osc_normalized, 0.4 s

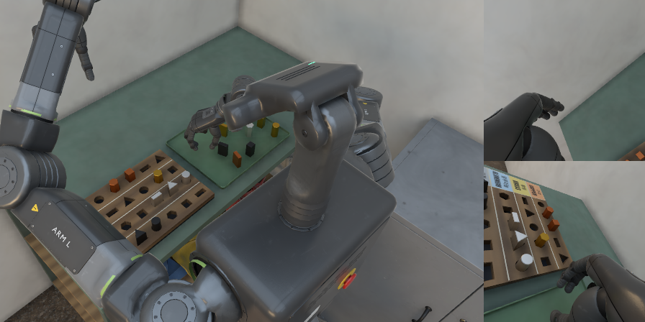R 467 -216 95, 0 0 -100, 69 72 0, 32, tips 15 24 124, 24 70 125, 7 71 125, -10 40 66, -22 39 60. L 565 49 454, 0 0 -100, -100 0 0, 96, tips 15 12 123, 21 -106 124, 4 -106 125, -13 -107 122, -28 -104 102. Base. Camera -172 323 992, 44 -49 -75, -69 -72 7

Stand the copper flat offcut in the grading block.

[-0.167, -0.237, -0.013, 0.001, 0.009, 0.455, 0.33, 0.000, 0.000, 0.000, 0.000, 0.000, 0.000, 0.000, 0.000, 0.000, 0.000, 0.000, 0.000, 0.000, 0.000, 0.000, 0.000, 0.000, 0.000, 0.000, 0.000, 0.000, -1.00, 0.000, 0.000, 0.000, 0.000, 0.000, 0.000, 0.000, 0.000, 0.000, 0.000, 0.000, 0.000, 0.000, 0.000, 0.000, 0.000, 0.000, 0.000]
